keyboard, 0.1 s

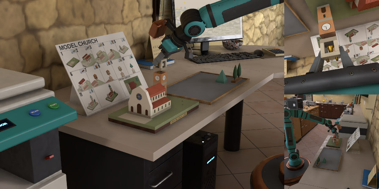R 65 352 1523, -54 74 39, -59 0 -81, 40. Camera 535, 0 31 95, 100 1 0

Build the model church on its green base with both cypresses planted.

> f2 w1 x11
